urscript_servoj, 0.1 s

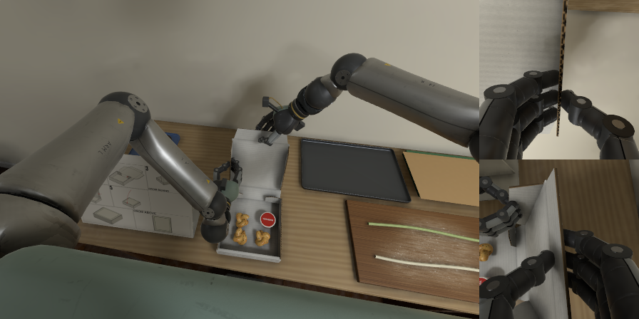R joints 83 30 -87 87 -59 11 148, 591 3 241, 3 56 -83, 100 -1 3, 0, tips 0 -13 143, 23 6 146, 0 3 145, -23 0 143. L joints 79 13 -141 114 -35 -111 81, 512 101 159, 99 0 -16, 1 100 3, 0, tips 0 8 144, 23 -7 146, 0 -6 146, -23 -5 147. Torso joints 934. Base. Head 9 54. Camera 128 11 750, 57 9 -82, 15 -99 0
servoj([1.4508, 0.5227, -1.5262, 1.5225, -1.0290, 0.1866, 2.5892]) # right
rq_move(255) # right
set_thumb([0.000, -0.013, 0.143]) # right
set_index([0.023, 0.006, 0.146]) # right
set_middle([0.000, 0.003, 0.145]) # right
set_ring([-0.023, 0.000, 0.143]) # right
servoj([1.3755, 0.2312, -2.4565, 1.9951, -0.6054, -1.9389, 1.4179]) # left
rq_move(255) # left
set_thumb([0.000, 0.008, 0.144]) # left
set_index([0.023, -0.007, 0.146]) # left
set_middle([0.000, -0.006, 0.146]) # left
set_ring([-0.023, -0.005, 0.147]) # left
set_torso([0.934])
set_base([0.000, 0.000, 0.0000])
set_head([0.1503, 0.9497])

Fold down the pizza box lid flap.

servoj([1.4457, 0.5818, -1.5345, 1.6543, -0.9571, 0.0552, 2.5903]) # right
set_thumb([0.000, 0.009, 0.132]) # right
set_index([0.023, -0.008, 0.140]) # right
set_middle([0.000, -0.008, 0.139]) # right
set_ring([-0.023, -0.005, 0.141]) # right
servoj([1.3774, 0.2359, -2.4516, 2.0030, -0.6045, -1.9454, 1.4115]) # left
set_thumb([0.000, -0.017, 0.130]) # left
set_index([0.023, 0.007, 0.139]) # left
set_middle([0.000, 0.014, 0.136]) # left
set_ring([-0.023, 0.015, 0.135]) # left
set_torso([0.931])
set_base([0.000, 0.000, 0.0003])
